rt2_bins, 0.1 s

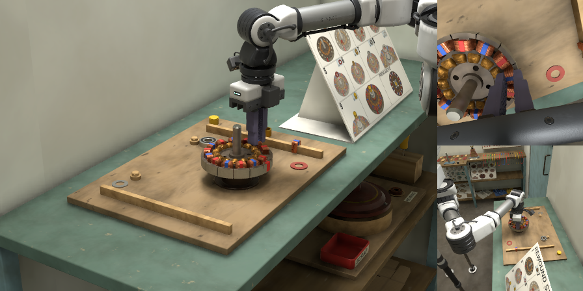R 627 -53 92, 0 -1 -100, -23 -97 1, 11. Base. Camera -21 1125 656, 49 -78 -40, -85 -53 0

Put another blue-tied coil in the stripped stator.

0 128 128 128 128 128 128 204 128 128 128
